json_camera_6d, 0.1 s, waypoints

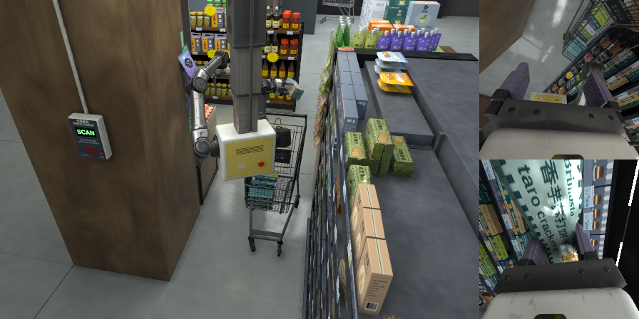R 320 -447 2146, 98 1 21, 12 -85 -52, 49. L -114 -512 2288, 1 83 56, 97 -15 21, 94. Base. Camera 2203, -1 -83 -55
{"right": {"position": [0.320, -0.447, 2.146], "rotation": [-0.175, -0.529, 0.830, 0.116, -0.848, -0.517], "gripper": 0.049}, "left": {"position": [-0.114, -0.512, 2.288], "rotation": [-0.254, -0.536, 0.805, 0.967, -0.147, 0.207], "gripper": 0.094}, "base": [0.000, 0.000, 0.000]}

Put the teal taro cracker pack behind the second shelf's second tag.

{"right": {"position": [0.319, -0.452, 2.138], "rotation": [-0.159, -0.540, 0.827, 0.110, -0.842, -0.528], "gripper": 0.047}, "left": {"position": [-0.114, -0.512, 2.287], "rotation": [-0.254, -0.536, 0.805, 0.967, -0.147, 0.207], "gripper": 0.094}, "base": [0.000, 0.000, 0.000]}
